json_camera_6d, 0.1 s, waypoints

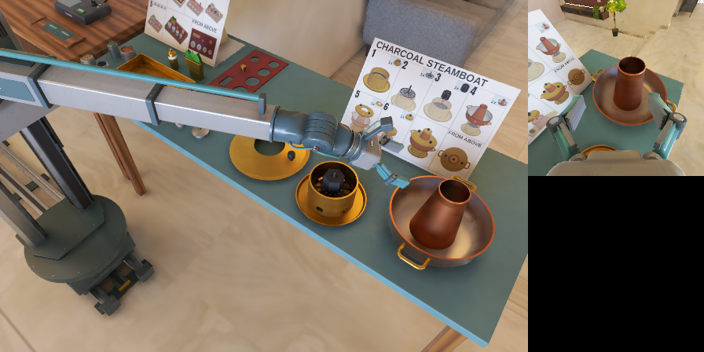R 329 -24 925, 91 32 27, -9 78 -63, 96. Base. Camera 936, -3 -63 -78
{"arm": {"position": [0.329, -0.024, 0.925], "rotation": [0.407, -0.545, -0.733, -0.087, 0.776, -0.625], "gripper": 0.096}, "base": [0.000, 0.000, 0.000]}

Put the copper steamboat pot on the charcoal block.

{"arm": {"position": [0.332, -0.019, 0.927], "rotation": [0.421, -0.547, -0.724, -0.080, 0.773, -0.630], "gripper": 0.096}, "base": [0.058, 0.000, 0.000]}
